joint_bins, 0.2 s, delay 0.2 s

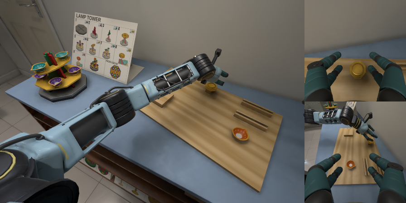R joints 54 43 -17 88 100 -93 48, 544 -205 1037, 21 79 -57, 97 -26 0, 64, tips 19 -40 131, 19 40 131, -19 40 131, -19 -40 131. L joints 66 10 -55 61 27 -55 123, 748 39 903, 79 -18 -58, -23 -97 0, 64, tips 19 40 131, 19 -40 131, -19 -40 131, -19 40 131. Torso joints 592. Base. Head 27 45. Camera 127 35 1295, 63 32 -71, 45 -89 0

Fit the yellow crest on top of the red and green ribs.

128 128 128 128 128 128 128 148 128 128 128 128 128 128 128 128 128 128 128 128 129 127 128 125 131 129 124 146 128 128 128 128 128 128 128 128 128 128 128 128 128 128 128 128 128 128
